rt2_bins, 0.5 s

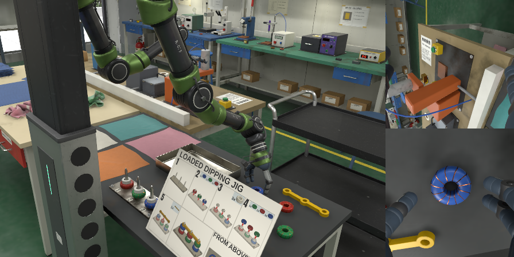R 501 -332 44, 0 0 -100, 21 98 0, 76, tips 0 -47 146, 12 46 147, -12 46 147. L 656 200 358, 74 0 -67, -67 -1 -74, 126, tips 0 75 145, 12 -74 147, -12 -74 147. Base. Camera -507 -1023 814, 63 67 -41, 73 -68 2

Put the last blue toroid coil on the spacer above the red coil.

0 129 128 118 128 128 128 99 128 128 128 128 128 128 128 128 128 128 128 128 128 128 128 0 128 128 128 128 128 128 128 128 128 128 128 128
